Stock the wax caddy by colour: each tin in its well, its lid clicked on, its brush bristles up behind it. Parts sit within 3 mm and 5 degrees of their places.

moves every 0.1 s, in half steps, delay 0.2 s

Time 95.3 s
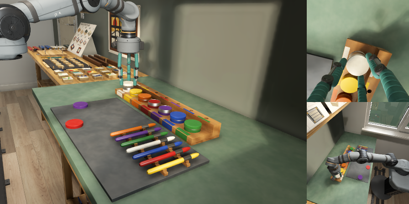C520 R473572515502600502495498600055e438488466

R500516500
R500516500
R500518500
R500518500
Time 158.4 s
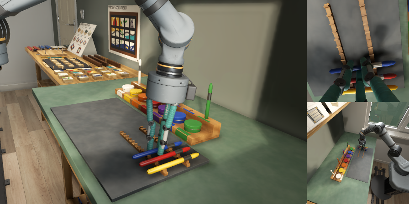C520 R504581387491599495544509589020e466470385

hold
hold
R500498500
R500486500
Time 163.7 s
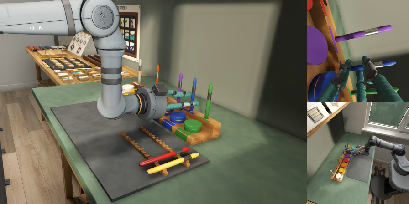C520 R534567443584511553480415548030e463501400

R478496485
R472496480496500507500
R472498477491502516500
R477500476485504522500
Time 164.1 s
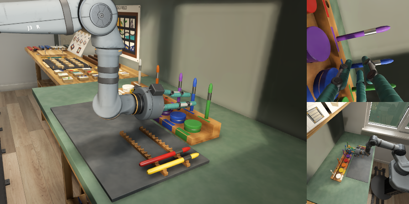C520 R531567442584511553480415548030e462501399

R482502474481506526500
R485504469477506528500
R487504463477506528500
R484502454477506528500
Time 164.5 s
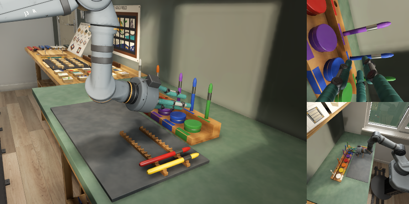C520 R526567436582532548497419559030e460487398

R484502447477506528500
R484500443477506528500
R484502443477506528500
R485502446476504530500
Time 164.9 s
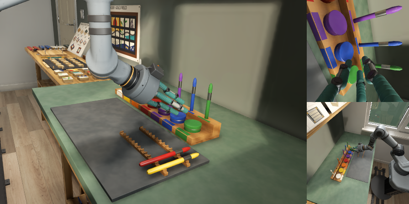C520 R522567427576553539514429569030e456471394

R487502449476500530500
R489502450477498528500
R486506451477498528500
R486508451476498530500
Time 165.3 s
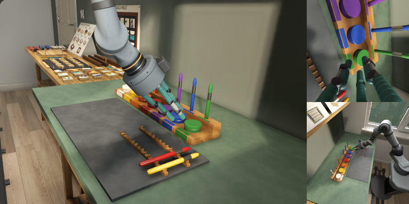C520 R519567414560576525530449581030e451459388

R486506451478498531500
R486508451481498530500
R486508448481498530500
R486510451482498531500
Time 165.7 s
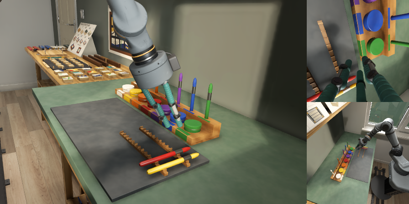C520 R515569403541590512537471588030e450456384

R488512456483498534500
R488512456485500535500
R487512454488502534500
R484512454491504532500
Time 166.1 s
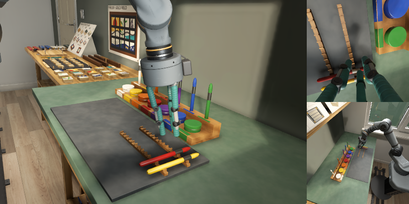C520 R512571393518598502540491591030e455459382

R485514457493504528500
R489512462494506519500
R493510471496506511500
R495506484
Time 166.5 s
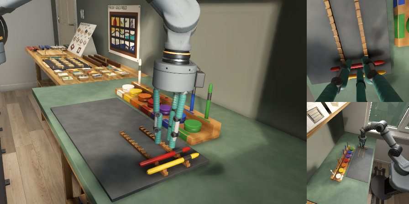C520 R509573383495600496542506590030e463467381

hold
hold
hold
R500506500
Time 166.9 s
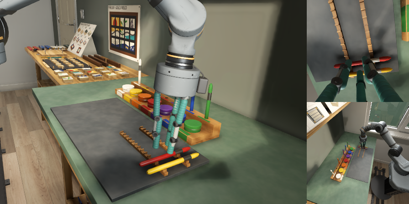C520 R509575380492600495544508589030e466469380

R500512500500502500500
R500520500
R500526500
R500524500
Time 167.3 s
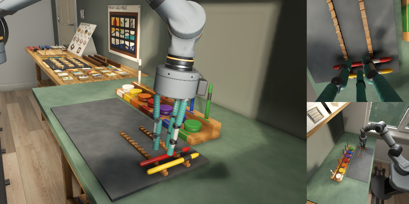C520 R509576380492600495545508589030e466470380

R500518500
R500512500
hold
hold
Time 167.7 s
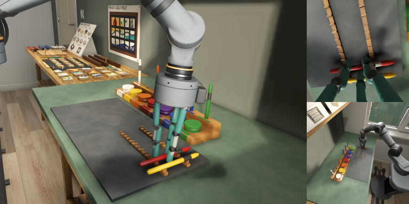C520 R509581380491600495545508589030e468473380

R500500500500500500470
hold
hold
hold
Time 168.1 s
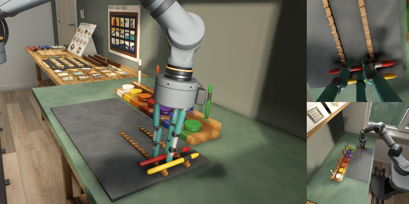C520 R509581380492600495545508589026e468473380

hold
hold
R500498500
R500486500
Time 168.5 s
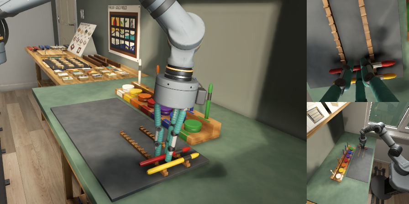C520 R509581380492600495545508589019e468473380

R499470502
R499454511500498496500
R498446524503494490500
R495448554505490487500e455456514
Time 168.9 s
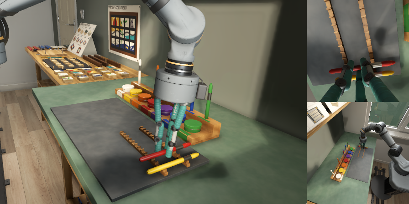C520 R509577380492600495545508589019e467471380

R492456583507486483500
R490466600509484480500
R489474604512484479500
R490480603515488478500
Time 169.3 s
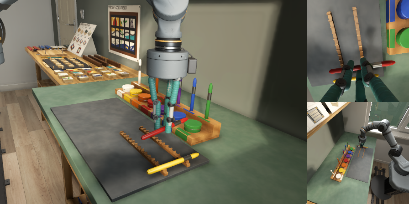C520 R508566394505600499537499593019e458462384

R491484601518492476500
R492484596522496473500
R492484587524500474500
R493486578525504475500
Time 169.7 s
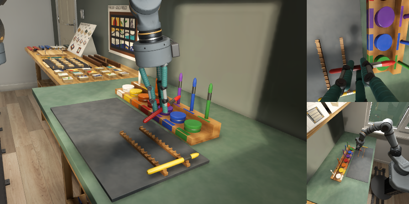C520 R506562417523597510528483594019e448455391

R494488575528506475500
R495488578528506475500
R495486578525506475500e488496537
R495486578525506475500e493500544
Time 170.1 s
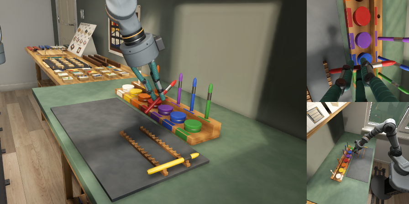C520 R505559434542587527525461588019e441451394

R498488577525506475500
R504490571525506475500
R509488565525504475500
R514490561525504473500
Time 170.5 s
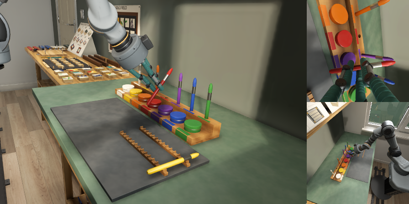C520 R505556451559571539520441578019e439452403

R519490556523506472500
R518492549523504472500
R513494542522504469500
R507494532520502468500
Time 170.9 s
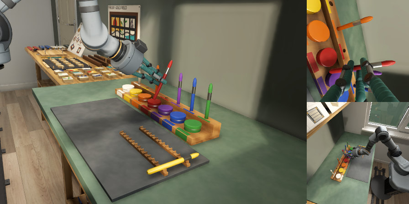C520 R508554464572550547509425566019e442460414

R505494528519500467500
R509496528518500469500
R515498527516500472500
R518500521512500479500
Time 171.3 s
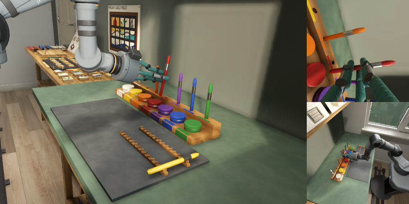C520 R510553471582525552491416554019e443474424

R516500516509500489500
R511500509
hold
hold
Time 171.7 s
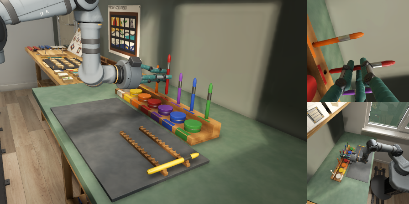C520 R513553475584510553480414547019e445487428

hold
R500512500
R502524501498500499500
R502526501
R500524500
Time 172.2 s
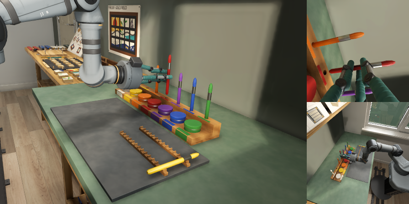C520 R514554475584510553480414548019e445488429

R498528499
R498534499
R500534500
R500530500
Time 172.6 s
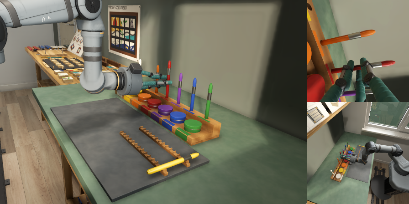C520 R514560475584510553480415548019e446494430

R500522500
R500514500
hold
hold
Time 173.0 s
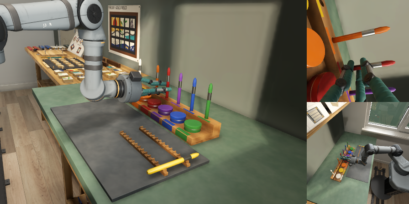C520 R514566475584510553480415548019e447500431

R500500500500500500511
hold
hold
hold
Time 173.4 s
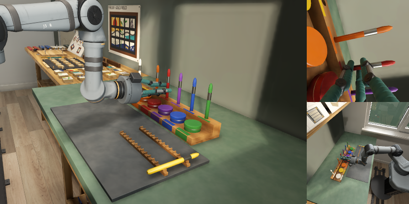C520 R514567475584510553480415548019e447501431

R497500498
R486498492
R477498485499500502500
R472496473493500508500
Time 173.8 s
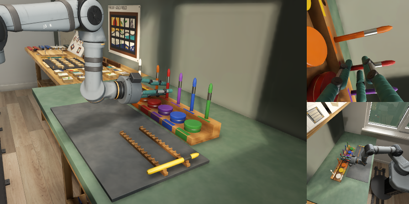C520 R514567475584510553480415548030e447501431

R470498467488500514500
R480500459484504521500
R493502448482506529500
R502502435481510530500
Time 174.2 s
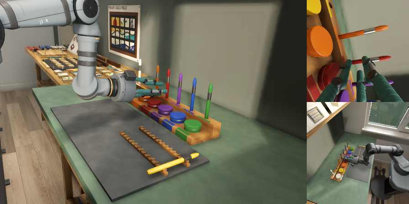C520 R508566470583517553485416552030e444495430

R506504425481512530500
R507504423482510531500
R507504423481510533500
R507502423481508533500
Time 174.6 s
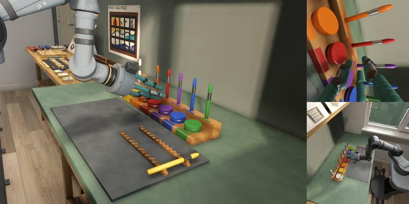C520 R507567457580541543506423563030e445477423

R507502423483506534500
R508502420483504534500
R509502418481502533500
R508504417481500533500
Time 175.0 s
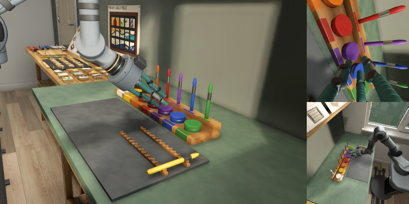C520 R508567442571562533525433570030e447462409

R506506416481498533500
R506506416481496533500
R508508417480494532500
R506508416481492530500
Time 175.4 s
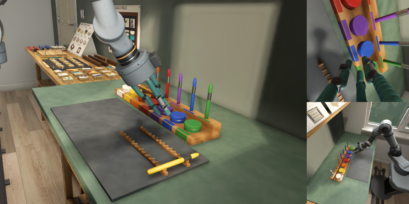C520 R509568422551583522541454579030e447454394

R503508421481490530500
R503510426482490531500
R507512426482492531500
R508514424482492531500
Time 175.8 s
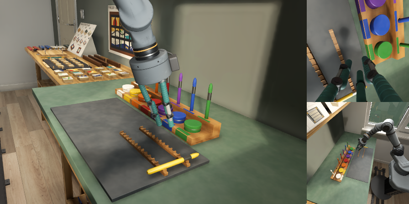C520 R510569404529595512544476586030e450458383

R507512423482492531500
R506514421485498531500
R507516422488502525500
R508514438491506516500
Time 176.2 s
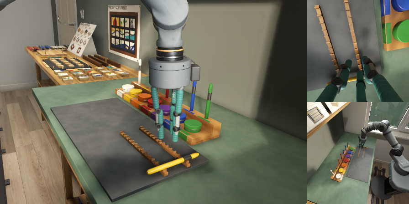C520 R512572387505600501541497591030e460465379

R505508459494506506500
R501504482497504501500
hold
hold
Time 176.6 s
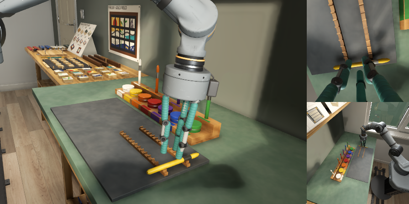C520 R513574374492600495543508590030e468473375

R500506500
R500512500
R500520500
R500526500
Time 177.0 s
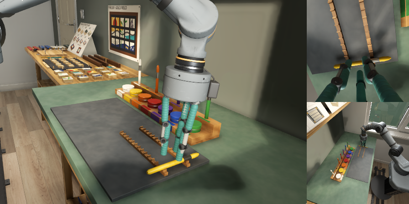C520 R513575373492600495544508589030e468474375

R500524500
R500518500
R500512500
hold
